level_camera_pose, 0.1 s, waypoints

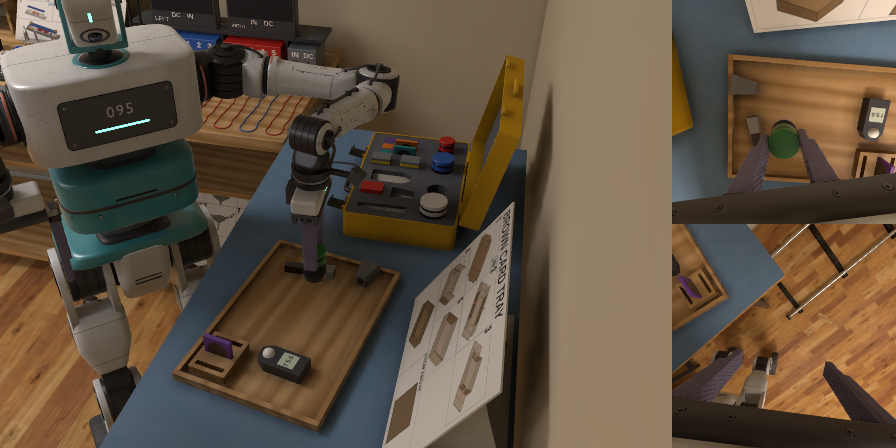R -489 715 789, 0 100 0, -88 0 -48, 128. L -41 821 993, 0 100 0, -18 0 -98, 44. Base. Camera 934, 0 60 80, 100 0 0
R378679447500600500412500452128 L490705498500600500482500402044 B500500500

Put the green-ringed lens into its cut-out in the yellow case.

L492698501500600500481500402034
